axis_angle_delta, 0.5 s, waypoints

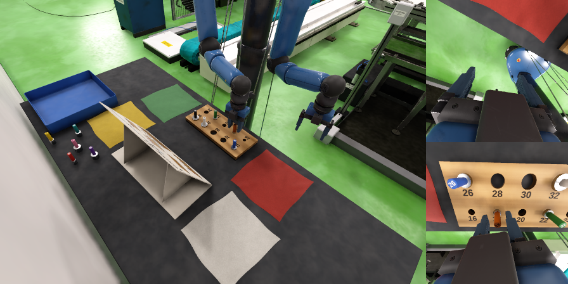R 340 141 63, -1 0 -100, -6 -100 0, 38. L 250 440 122, 0 0 -100, 0 -100 0, 94. Base. Camera 1034 413 786, -58 -32 -75, -51 86 3

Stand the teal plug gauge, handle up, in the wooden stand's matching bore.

right position: 0.0 0.0 4.4
left position: 0.0 0.0 0.0
base: 0.0 0.0 0.0
